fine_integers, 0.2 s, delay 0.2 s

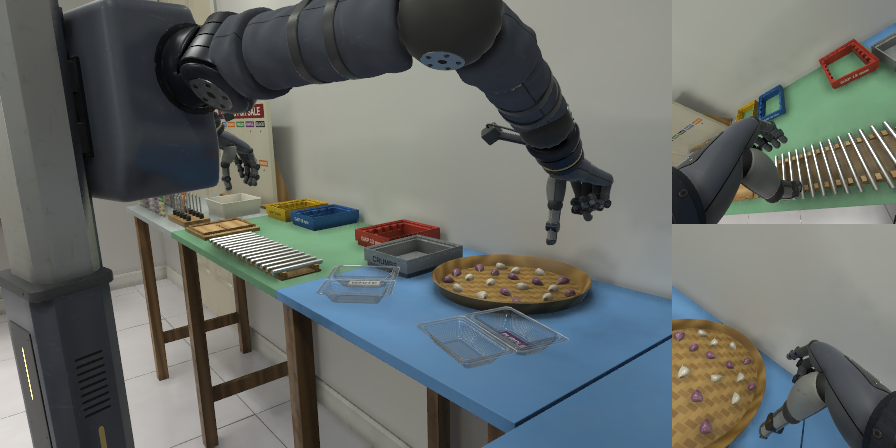R 491 -541 142, 16 2 -99, 97 -18 15, 72, tips 15 -12 123, 15 106 124, 6 44 74, -10 40 66, -22 39 60. L 420 220 185, 0 0 -100, -100 0 0, 60, tips 15 -10 124, 21 -84 125, 4 -84 125, -12 -85 122, -27 -87 109. Camera -387 -807 352, 73 65 -22, 66 -75 -5
49129,-54115,14206,23446,19510,2086,7182,1511,-1230,12299,1533,10554,12376,613,4350,7429,-964,3974,6647,-2159,3898,6015,41988,21969,18455,22231,-22171,0,5966,1509,-973,12428,2096,-8445,12546,408,-8434,12539,-1242,-8527,12166,-2748,-8690,10878

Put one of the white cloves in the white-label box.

51373,-48511,12288,21141,22929,633,7154,1492,-1200,12307,1542,10565,12408,626,4346,7487,-965,3977,6640,-2135,3854,6038,41973,21968,18494,22227,-22174,2,5967,1520,-944,12429,2093,-8463,12546,405,-8419,12536,-1245,-8511,12165,-2748,-8694,10876
